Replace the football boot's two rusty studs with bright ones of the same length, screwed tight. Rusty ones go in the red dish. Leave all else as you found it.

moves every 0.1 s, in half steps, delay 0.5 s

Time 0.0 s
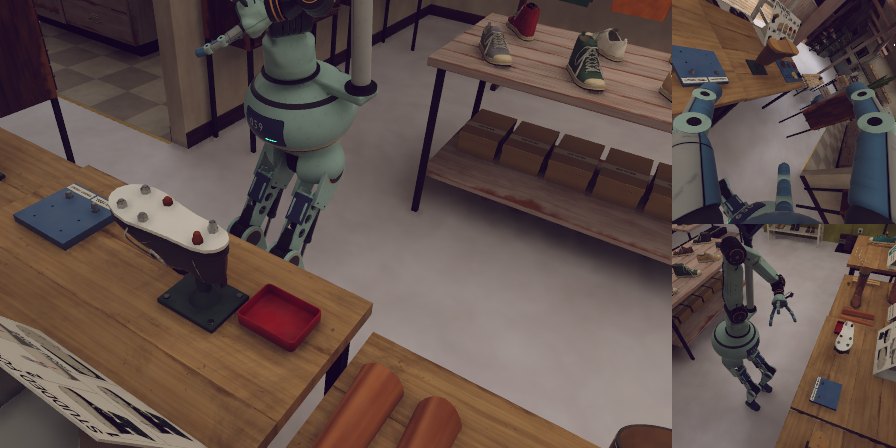C538 R440601549406535506495470595142t500418647i571541647m429541647e473516599

hold
B502502500
B508508500
B516517500
B523524500
B528529500
B530530500
B529530500
B525526500
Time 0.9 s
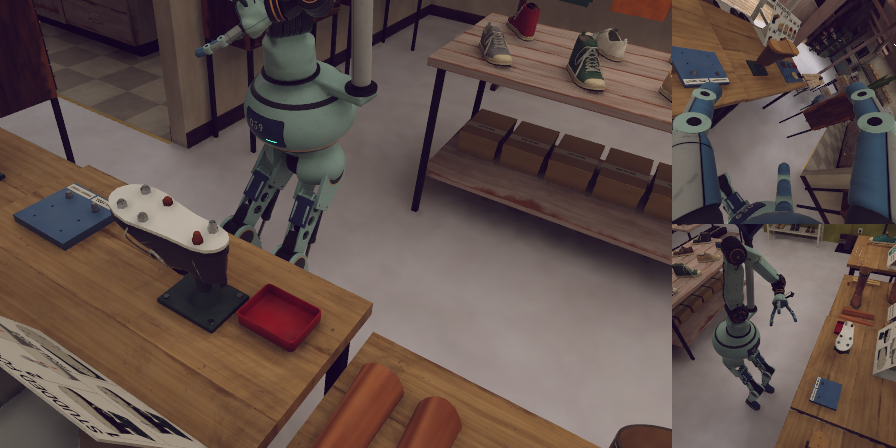C538 R440601547406535506495471596142t500418647i571541647m429541647e473516597

B520521500
B514514500
hold
hold
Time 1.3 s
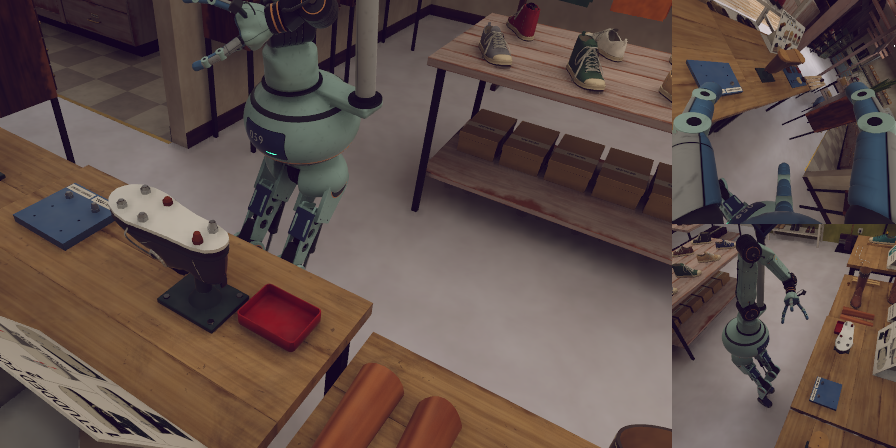C538 R442602528406535506495470595142t500418647i571541647m429541647e475516581

hold
hold
hold
hold
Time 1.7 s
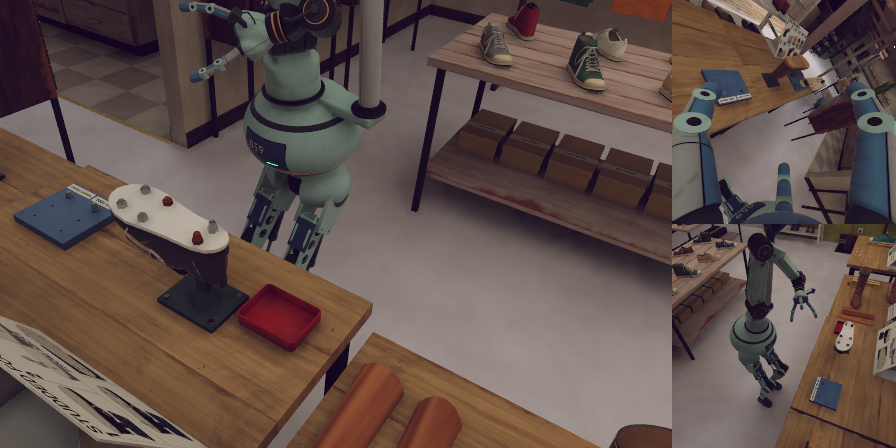C538 R444602516406535506495470595142t500418647i571541647m429541647e476516568

hold
hold
hold
hold
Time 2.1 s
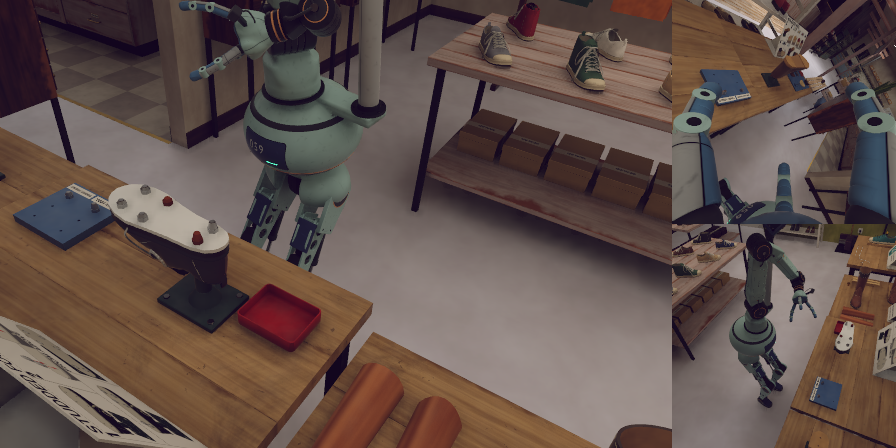C538 R443601518406535506495470595142t500418647i571541647m429541647e476516568

hold
hold
hold
hold
hold
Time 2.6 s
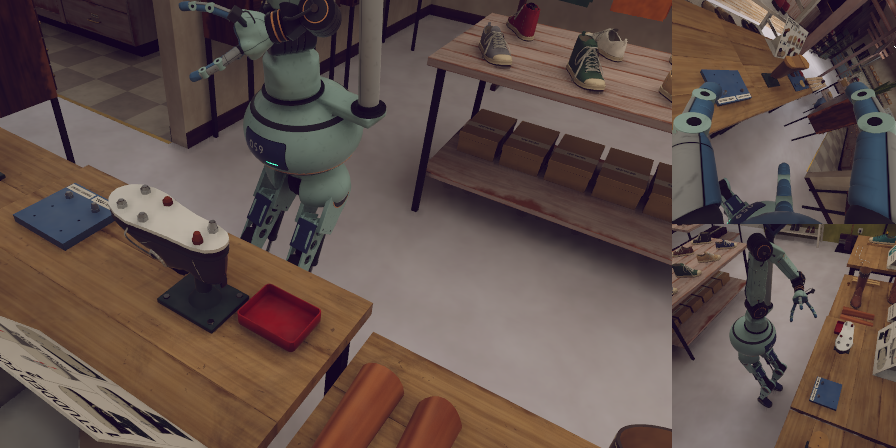C538 R443602517406535506495470595142t500418647i571541647m429541647e476516568

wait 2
R502504498490504498500t500512500i490494500m510494500
R506512494478512493500
R508520492464520489500t500511499i491495499m509495499
R512524488451528484500t500507499i491495499m509495499
R515530485439536482500t500506500i490495500m510495500
R517536483431546481500t500505500i490494500m510494500
R519538481431552481500t500506500i489494500m511494500
R521536479431556481500t500507500i490494500m510494500
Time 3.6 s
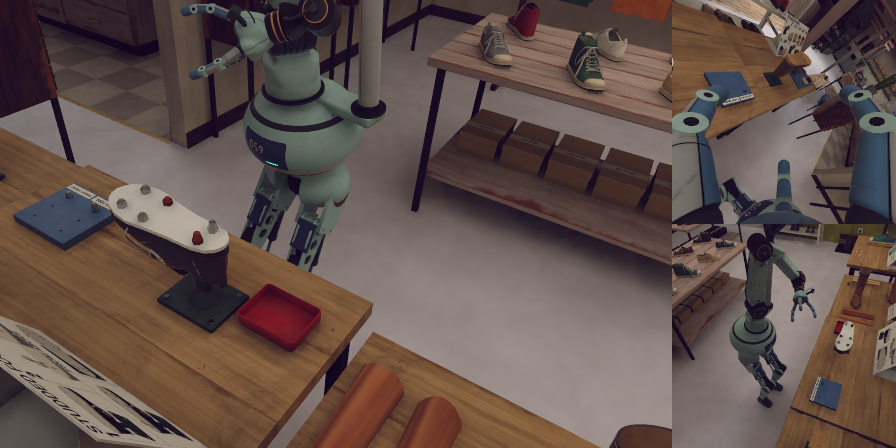C538 R444603517407537507498478598129t500428647i563536647m437536647e477516567

R521534477433558482500t500508500i490494500m510494500
R521534475433562482500t500508500i490494500m510494500
R521532471435566484500t500508500i490494500m510494500
R521530469438568486500t500509500i490494500m510494500
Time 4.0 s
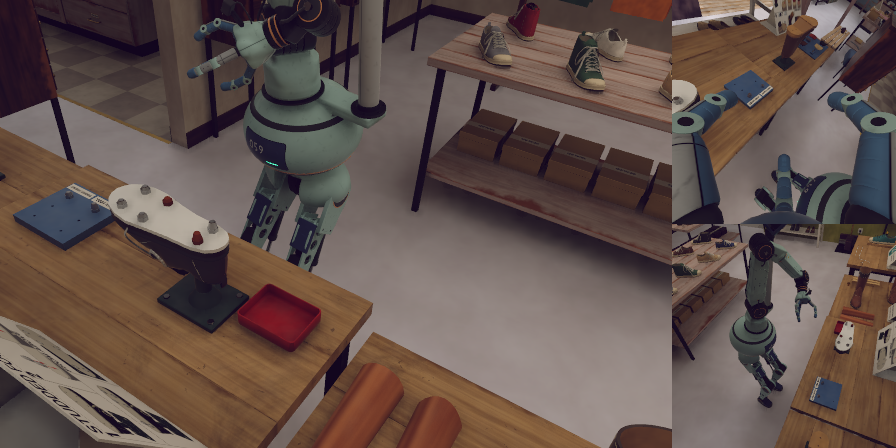C538 R447610514415552511525520595107t500436647i552530647m448530647e477516565

R521526467440570486500t500510500i490494500m510494500
R521522463440572486500t500512500i489494500m511494500
R522520459443574484500t500512500i489494500m511494500
R522520457445576484500t500512500i490494500m510494500
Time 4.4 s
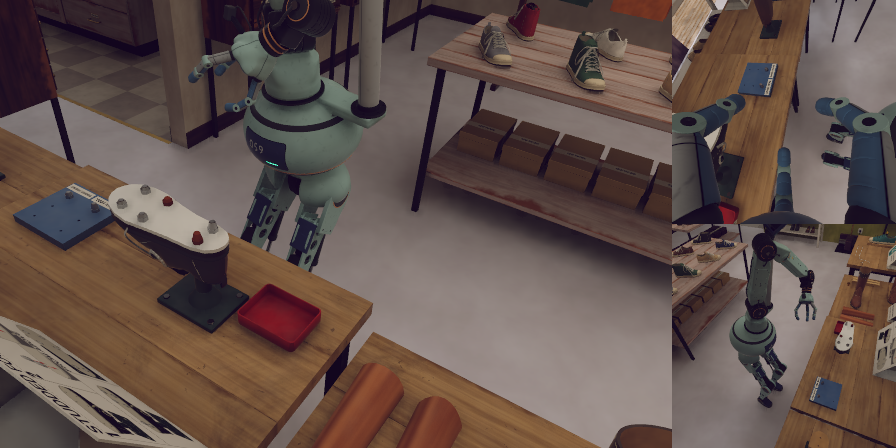C538 R452618509429568515564555554083t500445647i540523647m460523647e477517562

R520516453449578484500t500512500i495497500m505497500
R518512451451580484500t500512500i496498500m504498500
R516508449453582484500t500503500i498499499m502499499
R514506446453584482500t500509496i485492493m514492493
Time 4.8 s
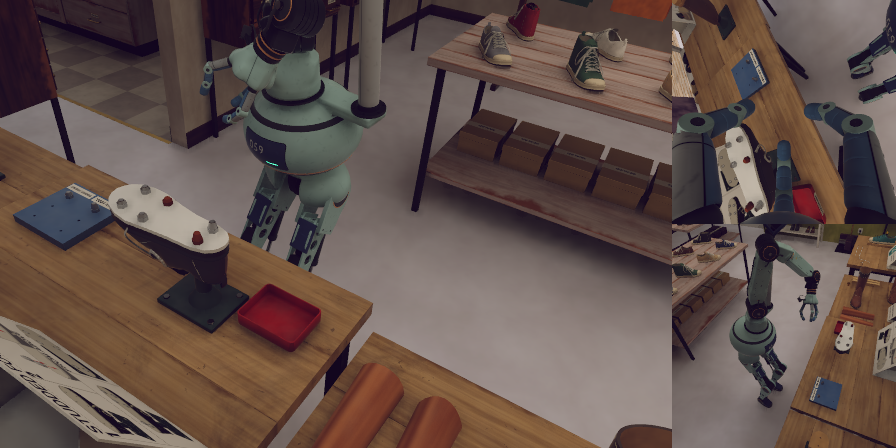C538 R457624501444582514581558487057t500457647i529516647m471516647e477518559

R512504442455584480500t500505500i499500500m501500500
R510500442457584480500t500511497i489494495m511494495
R506496440461584479500t500519492i480488487m520488487
R502494438461586477500t500499501i506503502m495503502
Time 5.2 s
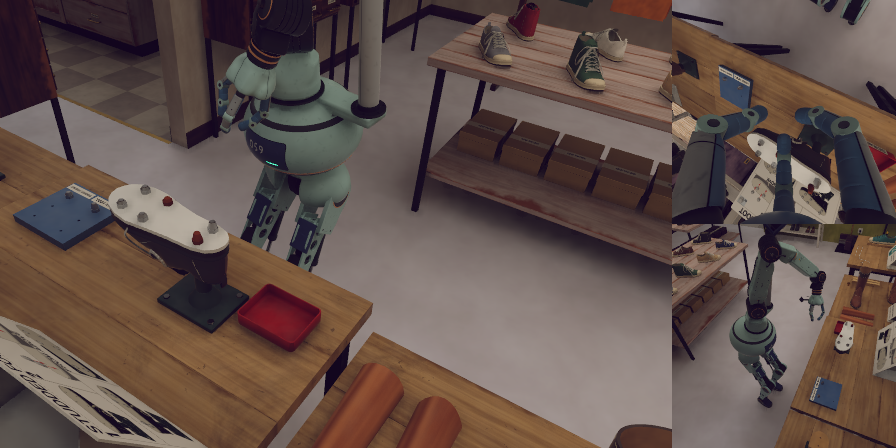C538 R461628491460591508559532426034t500472647i520511647m480512647e476519556

R500492438463586475500
R498488436465586473500t500490505
R494486436465586471500
R490484438467584469500i502501501
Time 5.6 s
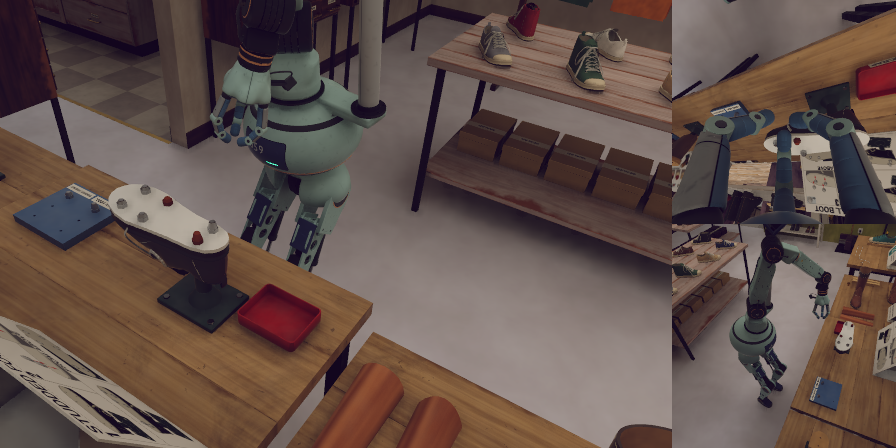C538 R464629478474597497502497400018t500480645i513508644m487508644e475519553

R488480436469586467500
R484476435469586465500
R478476435469584461500
R474474435473582461500
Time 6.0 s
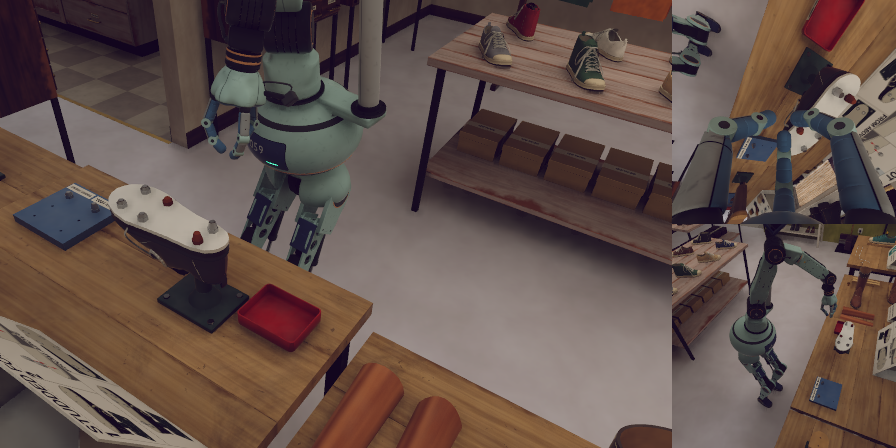C538 R464627464486597482439477425023t500480646i517509646m484510646e474521550

R473480429489582462500
R475494425509576462500
R482524431537552475500
R490548448558522488500
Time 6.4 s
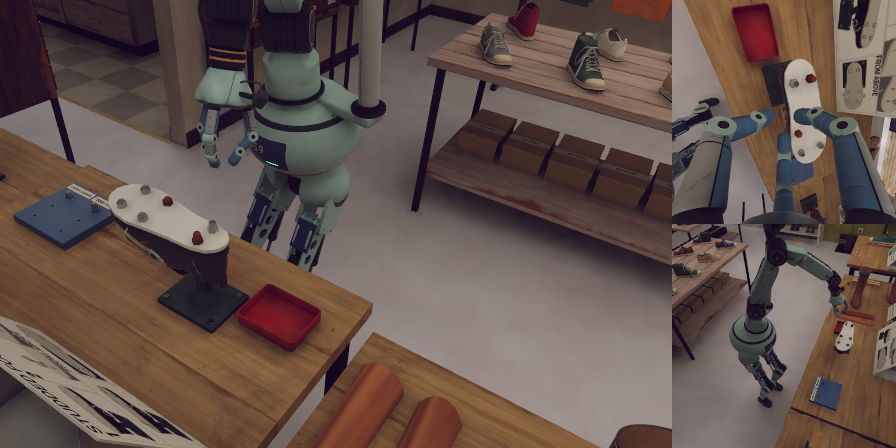C538 R462623449492594466402486483026t500479647i519511647m482511646e472522547

R495564468552506496500
R497568484534500499500
R498554494518500501500
R500536498
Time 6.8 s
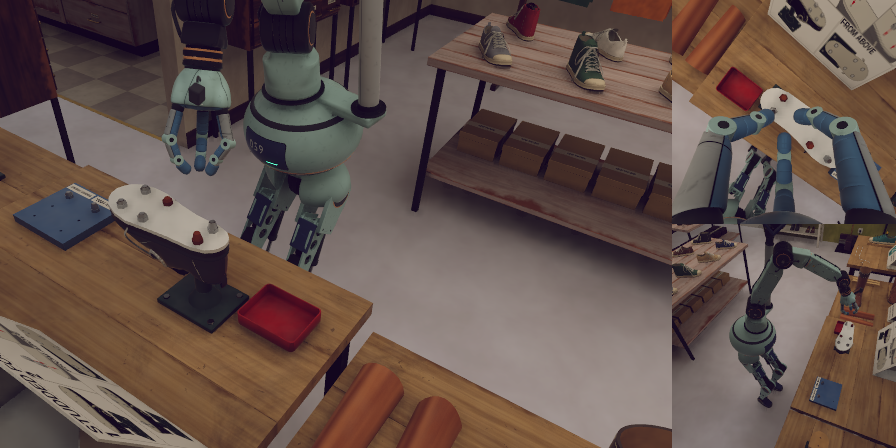C538 R456619434496592462411514543026t500479647i519511647m482511646e469527538

R500518500
R500506500
hold
hold
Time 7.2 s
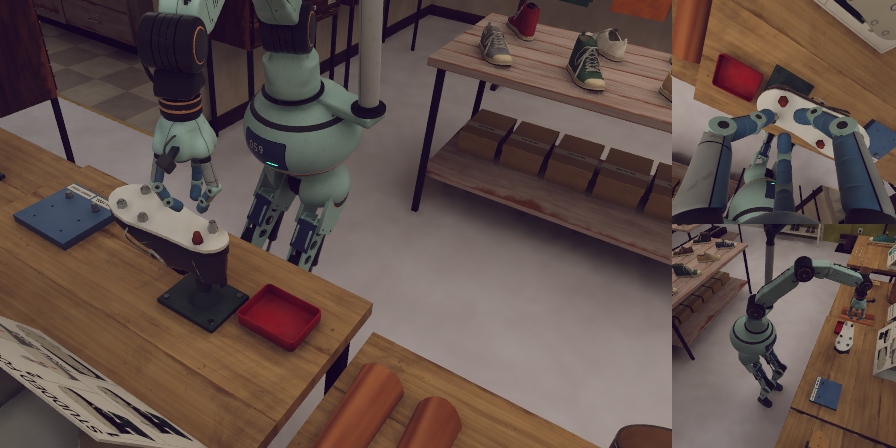C538 R454632427500600497416502555027t500479647i519511647m482511646e467546513

hold
R502508500
R502518500
R502532500
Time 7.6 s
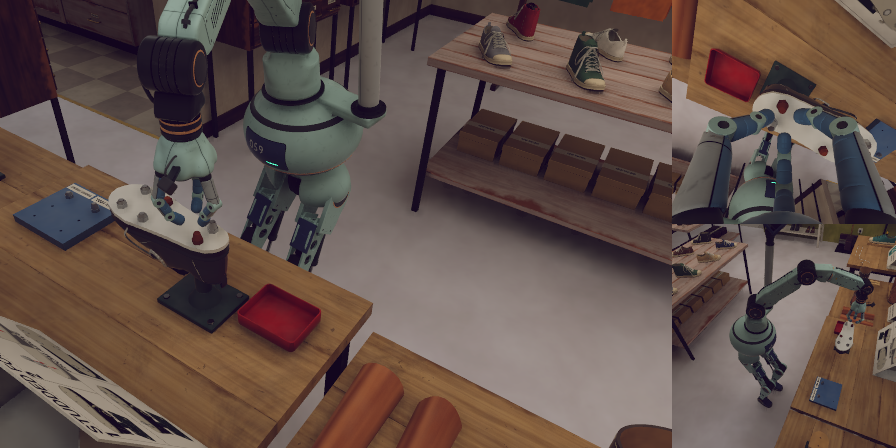C538 R454637427500600500417500555027t500479647i519511647m482511646e467550510

R502540500500502498500
R502540502
R500534500
R500524500
R500514500
R500506500
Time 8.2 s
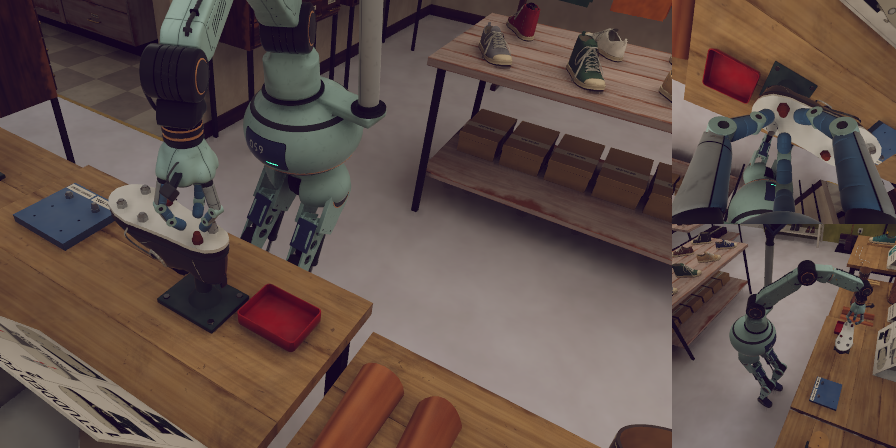C538 R454641427500600500417500555027t500479647i519511647m482511646e467551510

hold
hold
hold
R500500502t500505500i496498500m503498500
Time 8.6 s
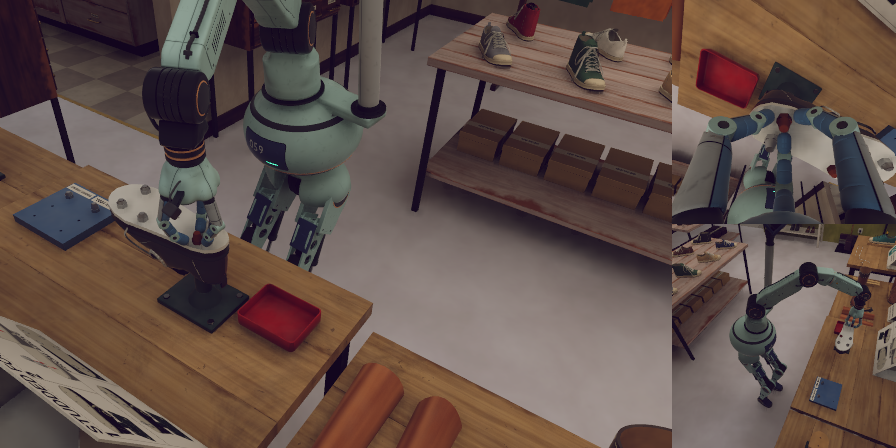C538 R455648427501600500417501556027t500479647i519511647m482511646e466553508

hold
R500500500t500505500m504498500
Rt500505500i496498500m504498500
Rt500505500i496498500m504498500
Rt500500499m504497500
Rt500499499i501500500m504497500
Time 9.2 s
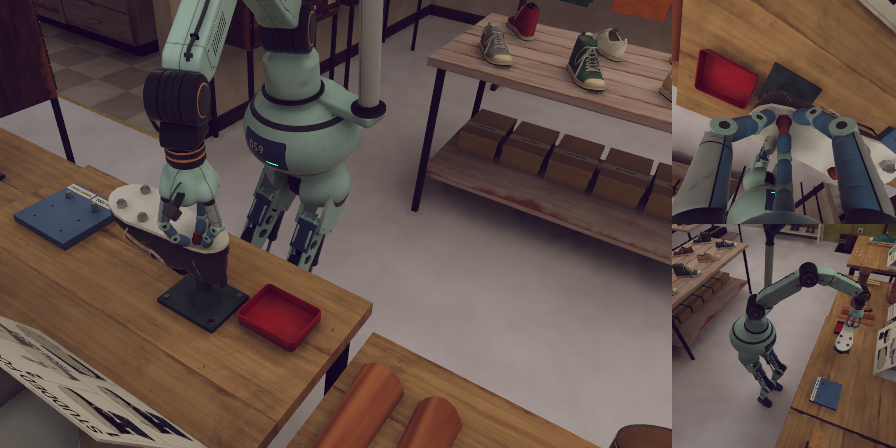C538 R454648428501600500417501556023t500481647i517510646m483510646e466553508

Rt500505498i495497498m504497498
Rt500510497i490495495m508495495
Rt500512495i487493493m510494493
R500502500t500509496i491495495m508495495
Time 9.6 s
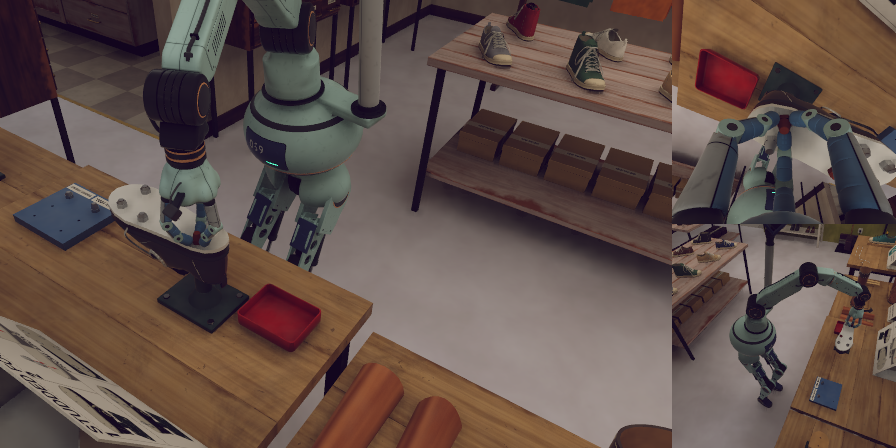C538 R455648427501600500417501556014t500486647i513508647m487508647e466553508

R500508500i490494494m510494494
R500514500t500509496i489493494
Rt500510495i488492493m512493493
Rt500511495
hold
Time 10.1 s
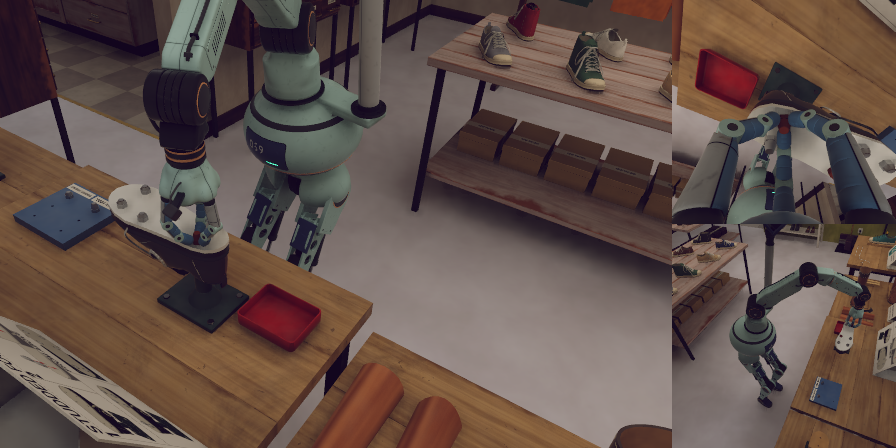C538 R455648427501600500417501556012t500487647i512507646m488507646e466553508

hold
R498514500502478500500t500514493i483489489m517490489
R498514500500456500500t500515492i482488488m518489488
R500512502500448500500
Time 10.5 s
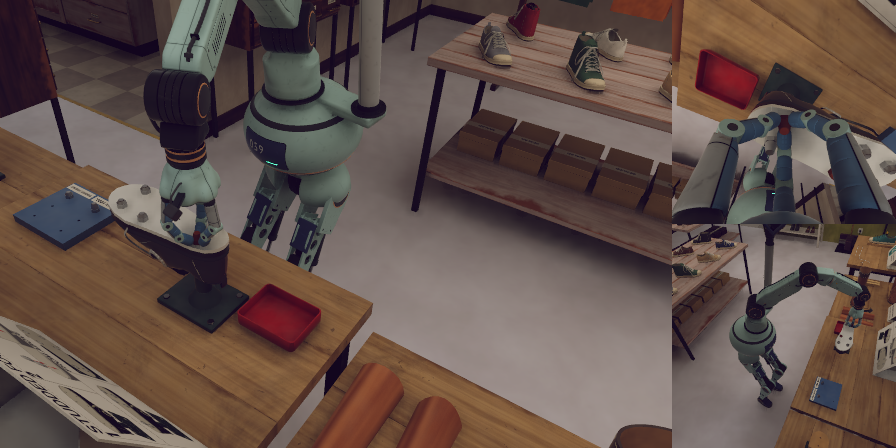C538 R455649427501600499417501556011t500487646i512507646m488507646e466553508

R500512502502446500500t500515492m520491488
R500512502502442500500
R500512502500436500500i486484489m522494488
R498512504500430500500
R498512502500428500500i488483490m523495488
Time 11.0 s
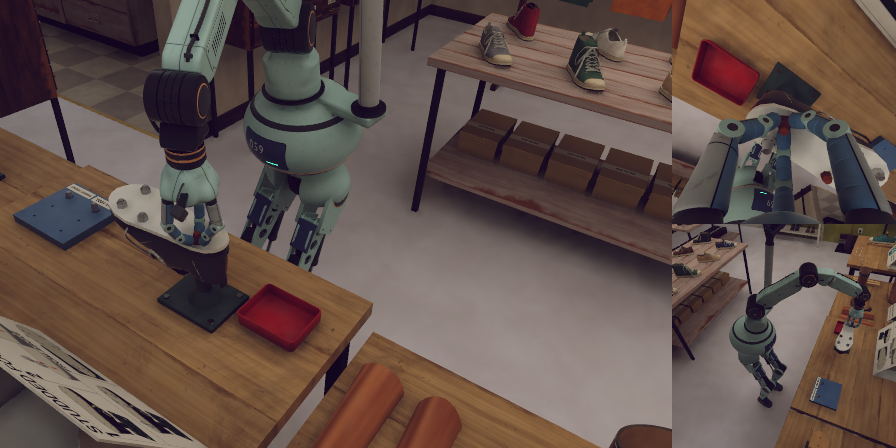C538 R455649427501600499409501542011t500487646i511508645m487506646e466553508

R498512502500454500500
R500512500500482500500i485486489
Ri483487488m519491488
hold
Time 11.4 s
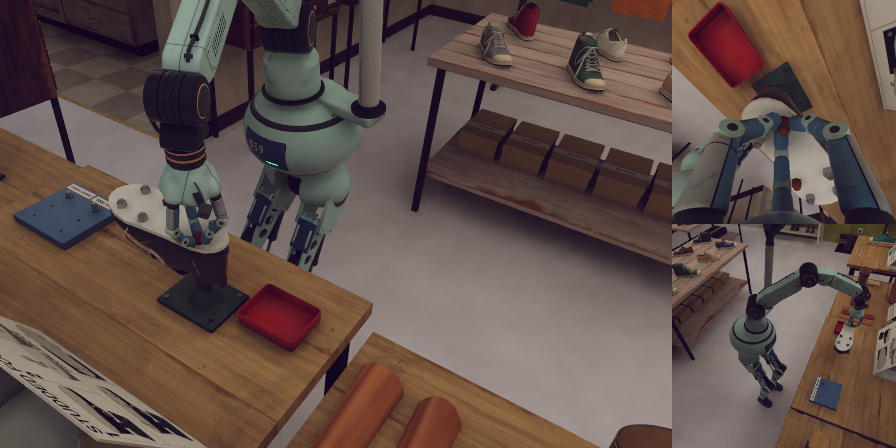C538 R455649427501600499400501501011t500487646i509510645m486504646e466553508

R500510498t500512495i486491492m514492492
R500496498t500504499i495497498m505497498
R500480498502508502500t500499500i501500500m499501500
R500480500502550502500t500499499i501501500
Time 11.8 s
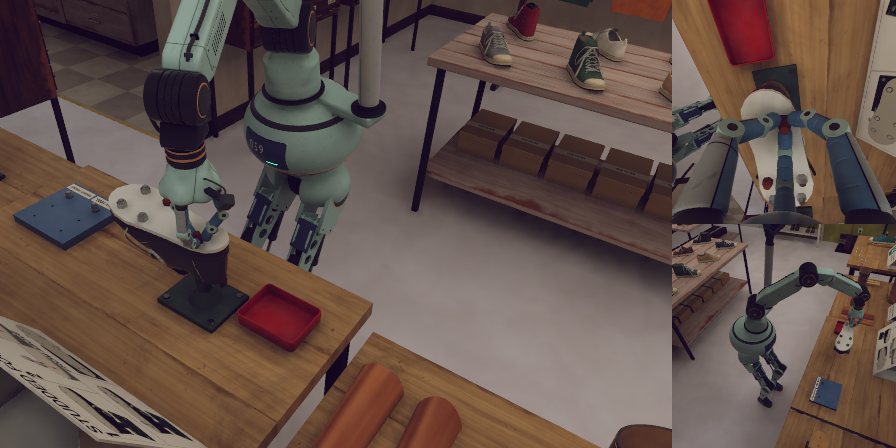C538 R455649428501600499405501468011t500487646i513506646m490508645e466553508

R500490500500594500500
R500500500500614500500t500498500m499500500
R500500500500618500500t500498501m498500501
R500500500502620500500t500498501i501501501m497500501
R500500500502620500500
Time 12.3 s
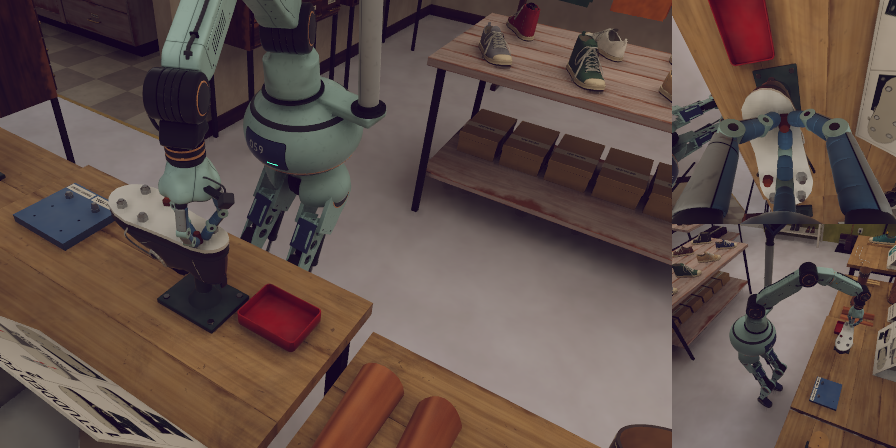C538 R455647428500600500405500470011t500487647i513506646m489508646e466553508

R500502500502620502500t500499500
R500502500500612502500t500505500i495498500m503498501
R500504500500570500500
R500506500500524500500t500505500i495498500m504497500
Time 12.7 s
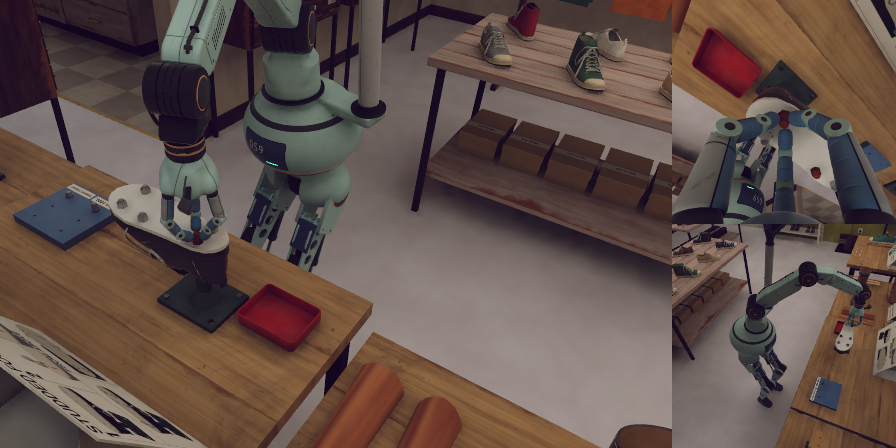C538 R455646428501600500411501545014t500485646i514507646m488509645e466552509

R500506500t500501500i495497500m505497500
Rt500501499i498499499m502499499
Rt500505497i494496496m506496496
Rt500509495i489494493m510494493
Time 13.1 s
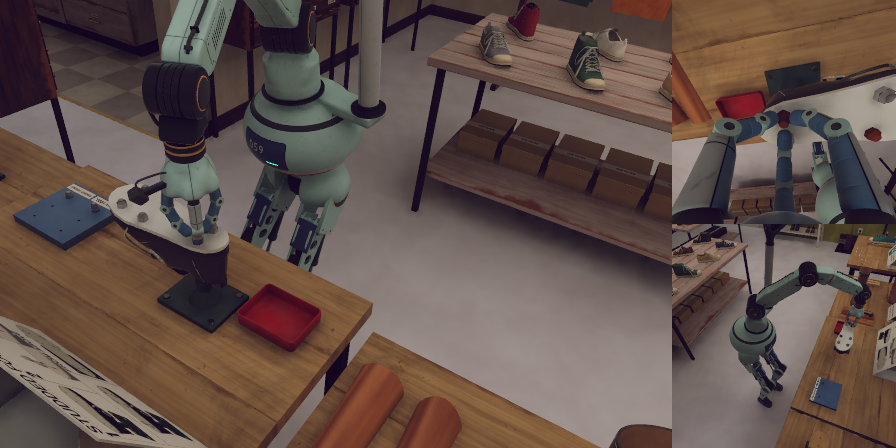C538 R454646428500600500478500598016t500485647i514508647m486508646e466552509

R500504500500492500500t500511495i487493492m512493493
R500504500500450500500m512493493
R500502500500404500500
R500502500500382500500i488492493
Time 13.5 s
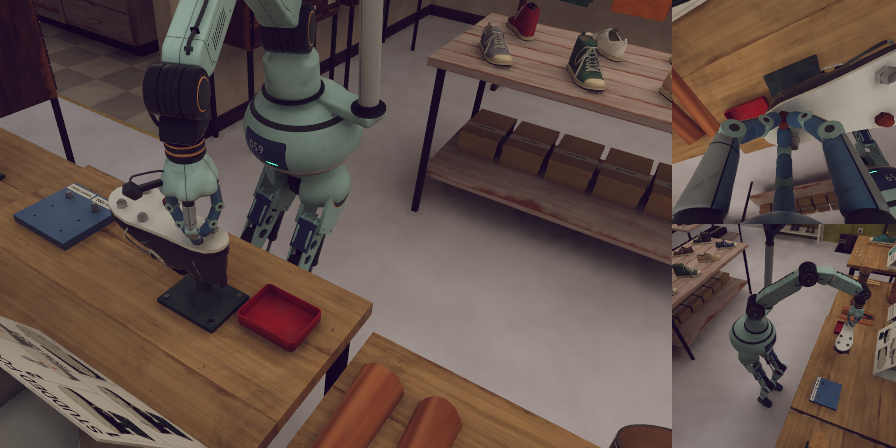C538 R454646428500600500489500599009t500487647i511506647m489507647e466552508

R500502500500380498500
R500502500500380498500
R500502500498378500500
R500502502498380500500
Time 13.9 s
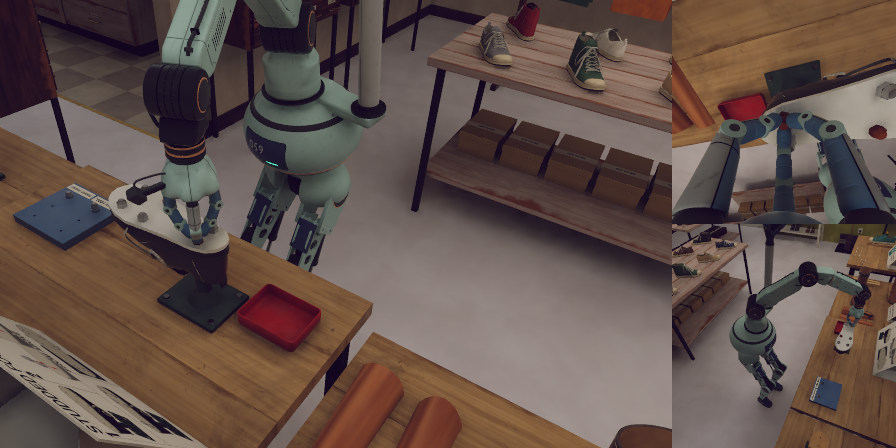C538 R454647427500600500465500594007t500489646i510506646m490506646e466552508

R500502502500380500500
R500502500500380500500
R500502500500380498500
R500502500500380498500
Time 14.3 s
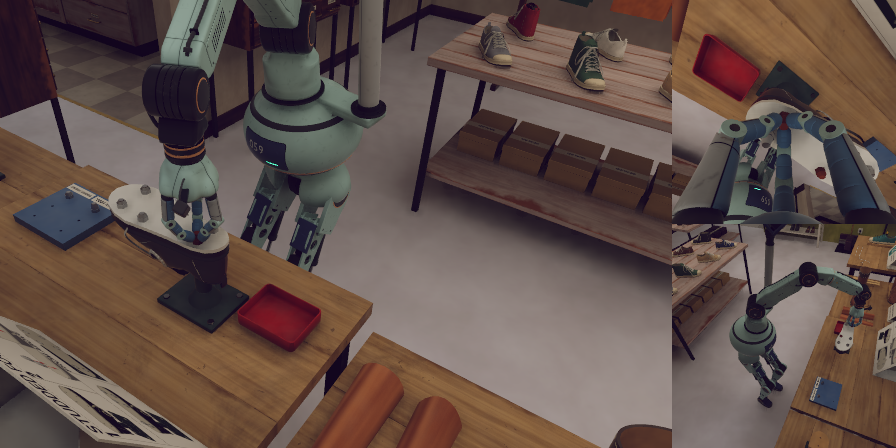C538 R454646427500600500402500521007t500489646i510506646m490506646e466552508

R500502500500378500500
R500502500498380500500
R500502500498382500500
R500502500500380500500i489491492m512494493
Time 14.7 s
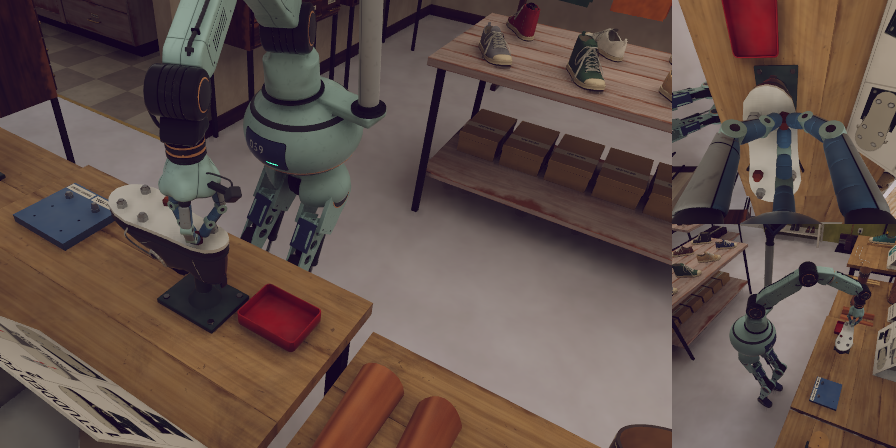C538 R455646427500600500416500446007t500489646i510506646m490506646e466552508

R500502500500382500500
R500502500500380498500
R500502500500380498500
R500502500498382500500
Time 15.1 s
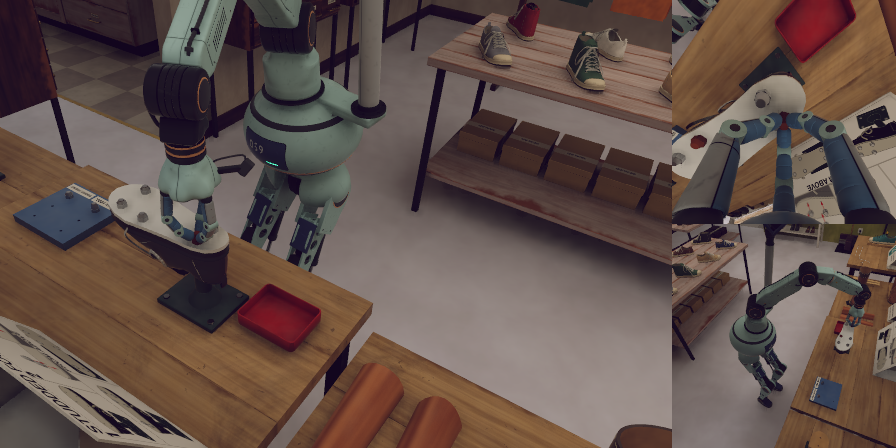C538 R455646428500600500491500400007t500489646i510506646m490506646e466552508

R500502500498382500500
R500502500500380500500
R500502500500380500500t500507497i491493495m509495496
R500502500498380500500t500502499i497498499m503498499
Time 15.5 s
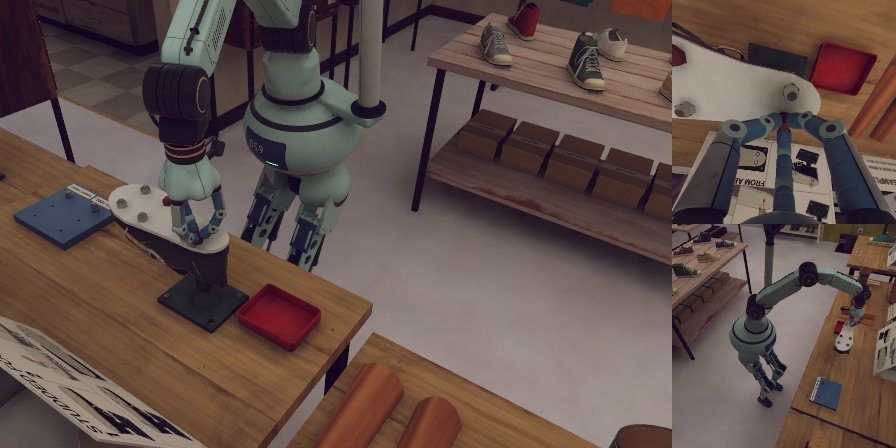C538 R454646428501600500579500439007t500489646i510506646m490506646e466552508

R500502500498394500500t500499500i501501500m499501500
R500498500500480500500t500497500i503501500m498502500
R500496500502568500500t500496500i504501500m497502500
R500496500502612500500
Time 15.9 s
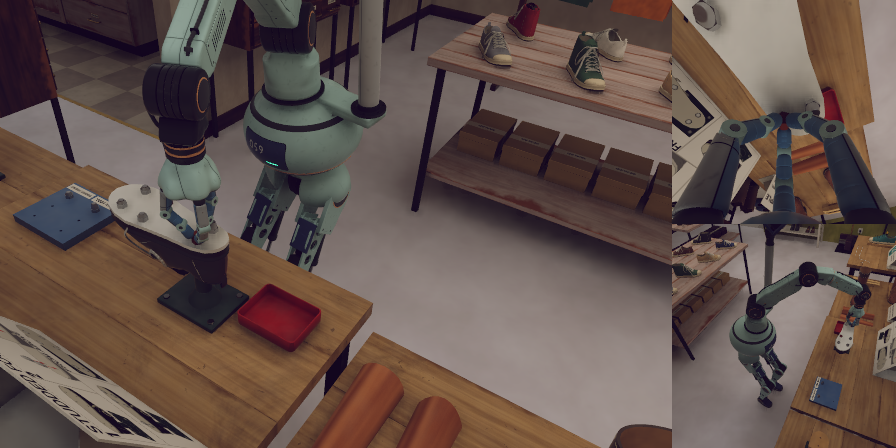C538 R454646428500600500599500512007t500489646i510506646m490506646e466552508

R500498500500620500500i502501500m498501500
R500500500500620500500t500499500i501501500
R500500500502620500500i501501500
R500500500502620500500
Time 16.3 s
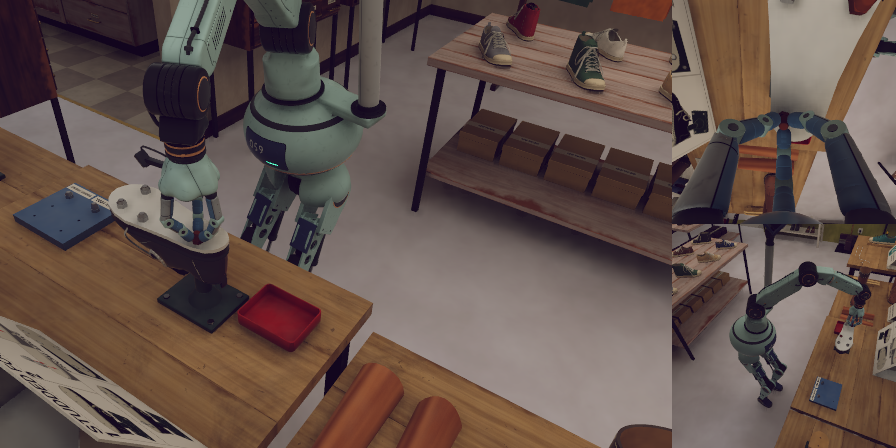C538 R454646428500600500587500550012t500486647i511507646m488507647e466552508

R500500498502618502500
R500500500500620502500
R500500500500618500500
R500498500500618500500
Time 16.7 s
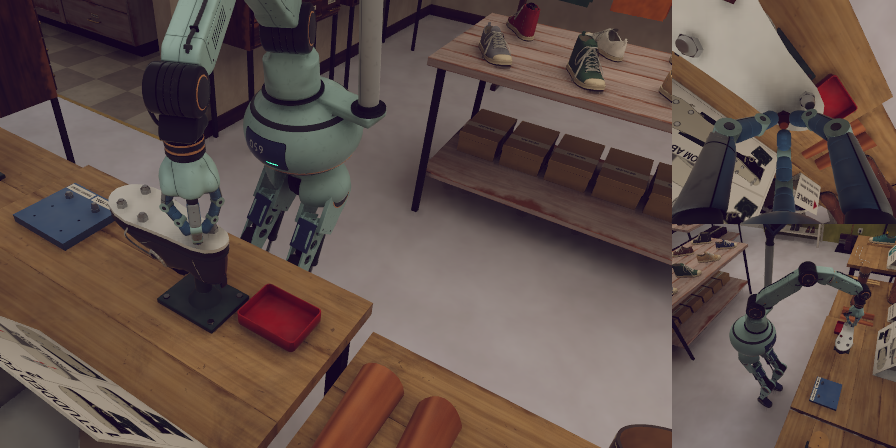C538 R454646428501600500593499464017t500484647i514508647m486508647e466552509

R500500500502618500500
R500500500502620500500
R500502500500620500500
R500500500500622500500
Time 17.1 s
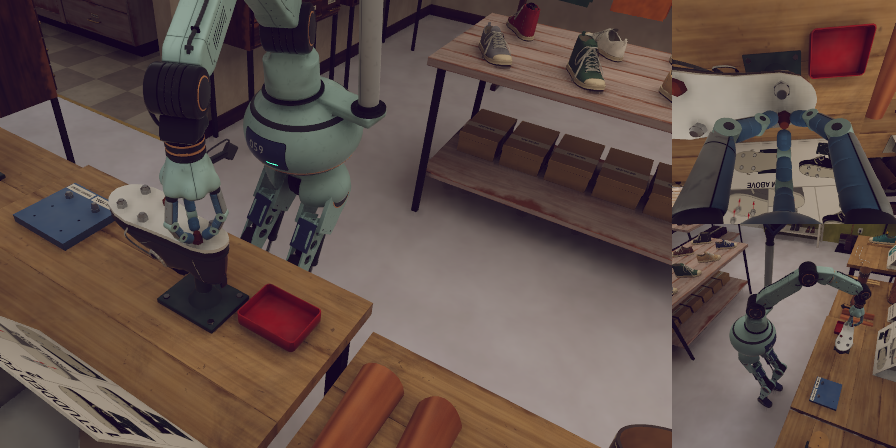C538 R454646428500600500530500404017t500484647i515508647m486508647e466552509

R500500500502620500500
R500500500502620500500
R500500500500620502500
R500500500500620502500
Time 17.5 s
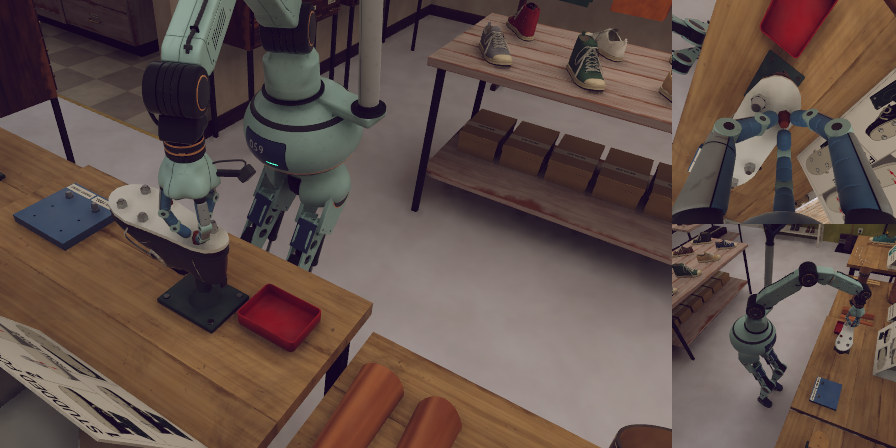C538 R454646427500600500445500417017t500484647i515508647m486508647e466552508

R500500500502618500500
R500502500502618500500
R500502500500620502500t500505500i496497500m504497500
R500504500500620502500
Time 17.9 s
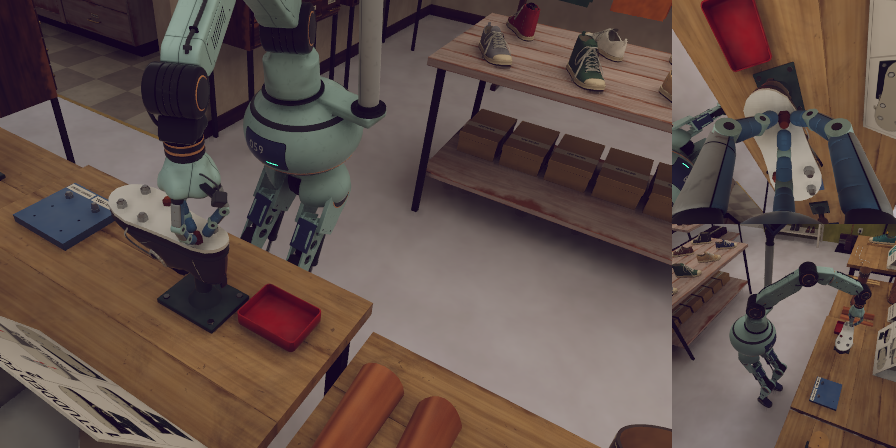C538 R454646427501600500400501492017t500484647i515508647m486508647e466552508

R500506500500612500500t500505500i495497500m505497500
R500506500500572500500t500501500i495497500m505497500
Rt500503499i496499498m504498498
Rt500507497i492496495m508495495
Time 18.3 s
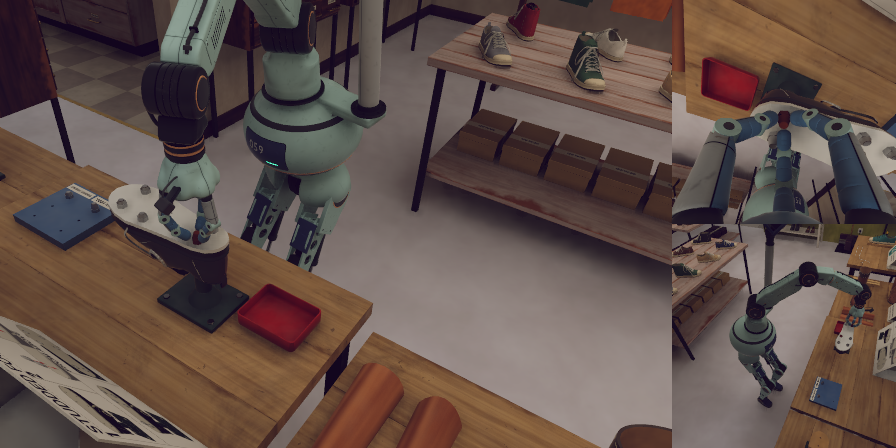C538 R454646428500600500431500572017t500484647i515508647m486508647e466552508

Rt500511495i487494492m512492492
R500502500502492500500t500510494m512492492
R500502500500450500500
R500502500500404500500
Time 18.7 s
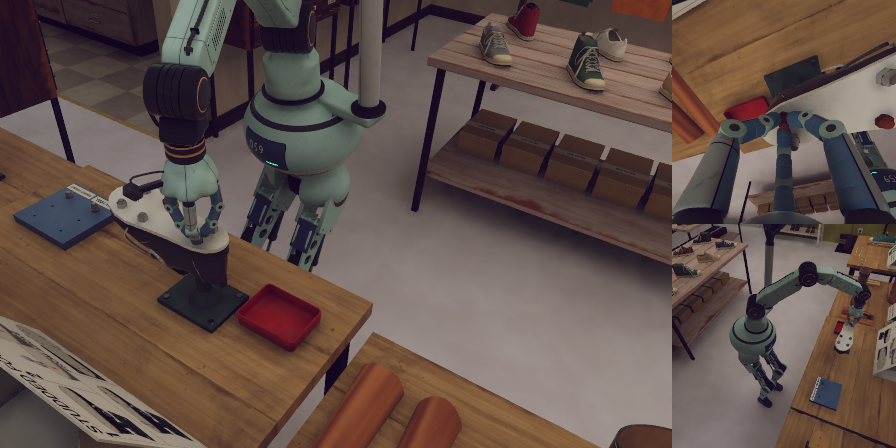C538 R454646427500600499489501599010t500487647i511506648m489506648e466552508

R500500500500386500500
R500500500500380498500
R500500500498380498500
R500500500498380498500
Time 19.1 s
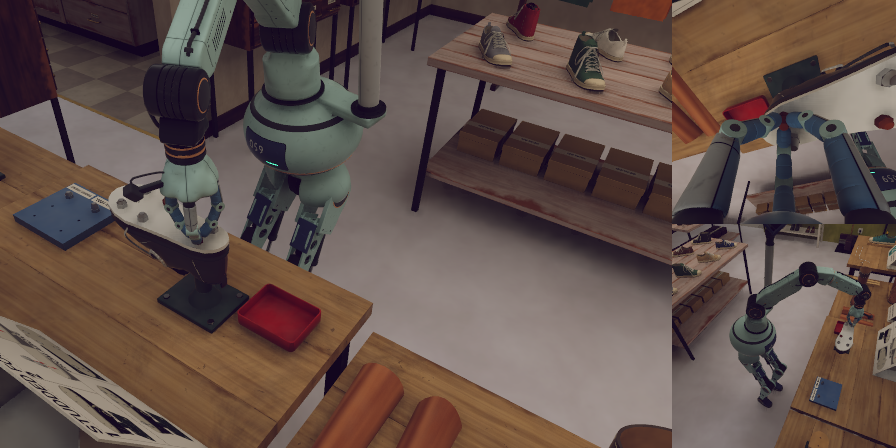C538 R454647427500600500482500598008t500488646i511506646m490506647e466552508

R500500500498380500500
R500500500500382500500
R500500500500380500500
R500500500500382498500
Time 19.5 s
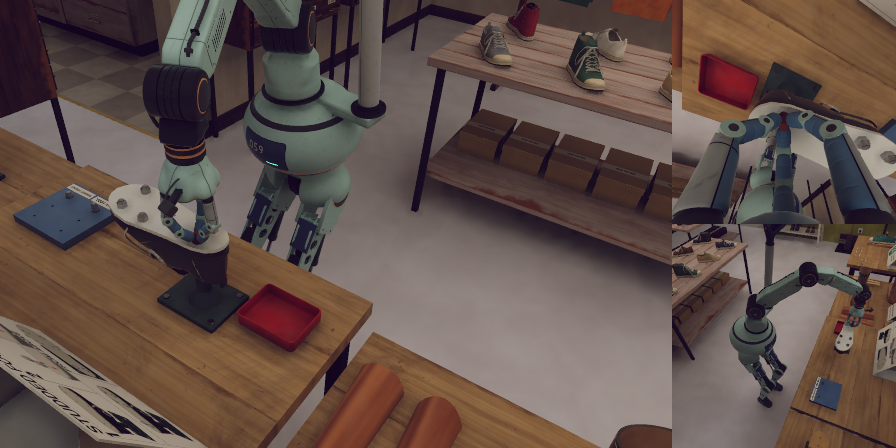C538 R454647427500600500414500552008t500488646i510506646m490506646e466553508

R500500500498380498500
R500500500498380500500
R500500500500380500500
R500500500500378500500
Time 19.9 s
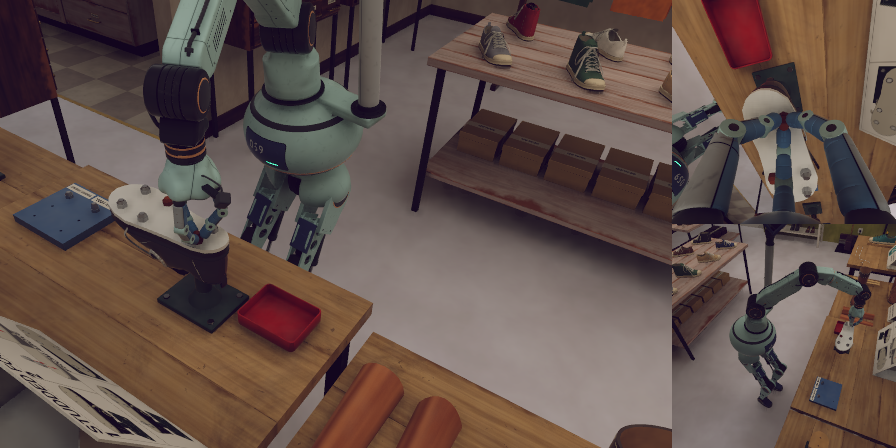C538 R454647427500600500406500465008t500488646i510506646m490506646e466552508

R500500500500382498500
R500500500500382500500
R500500500498382500500
R500500500498380500500
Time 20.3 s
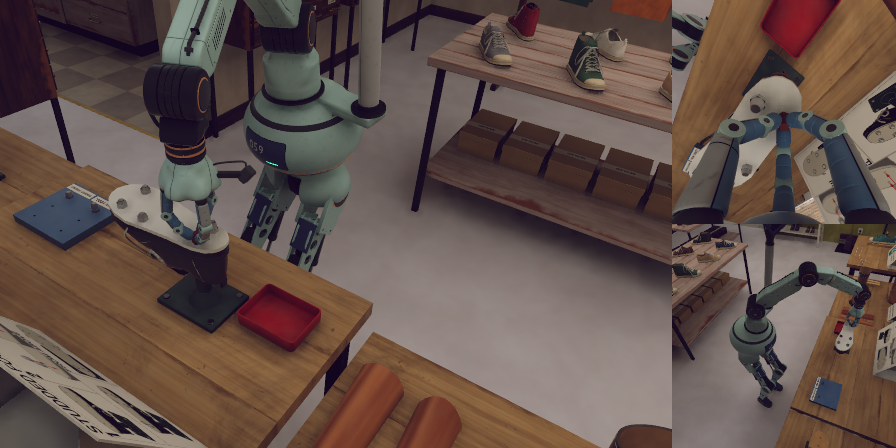C538 R455647427500600500469500405008t500488646i510506646m489505646e466552508

R500500500500380500500
R500500500500382500500
R500500500500380498500
R500500500500380500500t500507497i491495495m509495495
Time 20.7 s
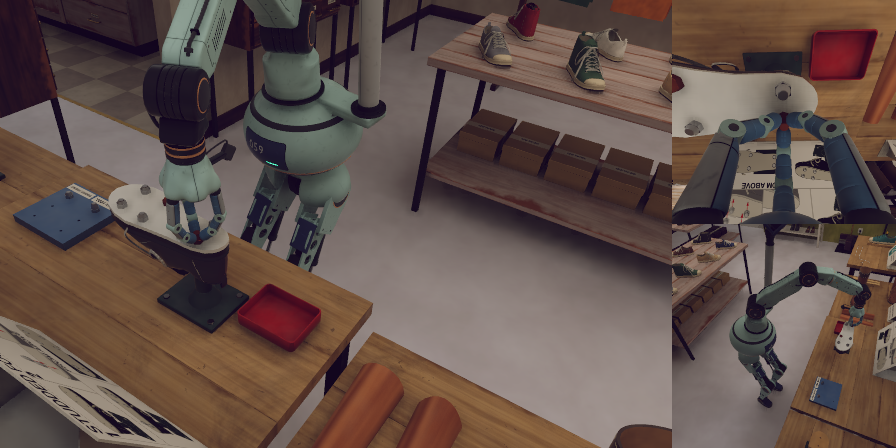C538 R455647427500600500555500416008t500488646i510506646m489505646e466552508

R500500500498380500500t500502499i497498498m503498498
R500500500498396500500t500499500i501500500m499500500
R500496500500480500500t500497500i503502500m497502500
R500494500500570500500t500497500
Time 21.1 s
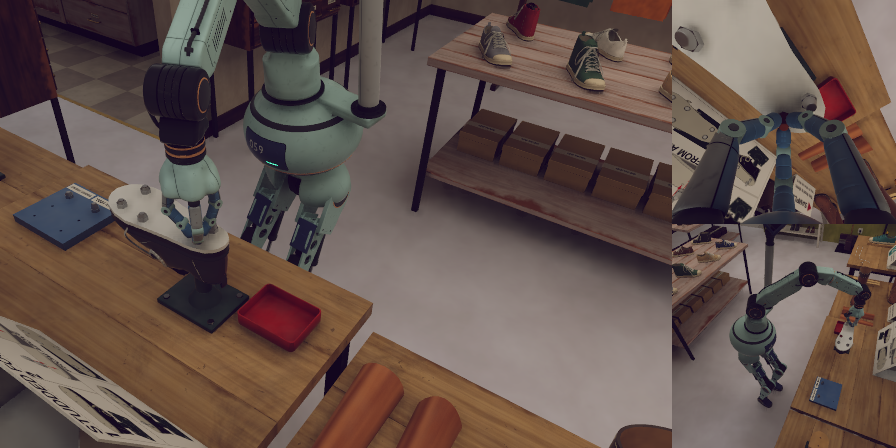C538 R454646428500600500600500490008t500488646i510506646m489505646e466552508

R500496500500610500500
R500500500502620500500i502501500m498501500
R500500500502622500500t500499500m499501500
R500500500502618500500i501501500
